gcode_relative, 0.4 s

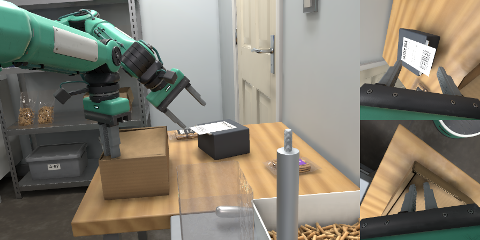R 559 -78 883, 0 0 -100, -69 72 0, 16. L 754 108 908, 62 19 -76, -72 -23 -65, 73. Base. Camera 700 -820 1146, 2 96 -26, 100 -4 -7

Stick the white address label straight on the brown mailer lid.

T1 G91 G1 X0.3 Y0.0 Z-0.2 A0.0 B0.0 C0.0 S15.9
